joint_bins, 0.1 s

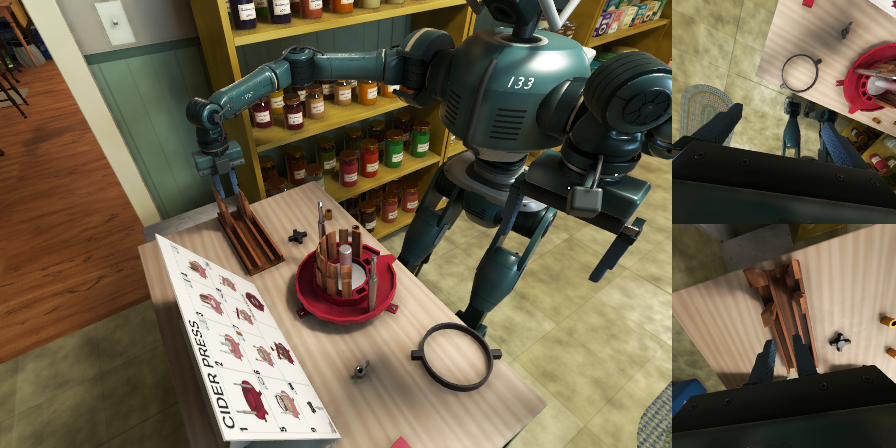R joints 92 52 -97 63 -86 86 -66, 554 -419 917, -1 0 -100, -98 22 1, 25. L joints 113 59 -89 109 -71 106 -127, 400 269 1096, -1 0 -100, 0 -100 0, 110. Torso joints 369. Base. Camera 828 327 1438, -49 -57 -66, -74 67 -4

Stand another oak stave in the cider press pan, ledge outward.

126 126 128 120 128 126 125 58 128 128 128 128 128 128 128 255 128 128 128 128
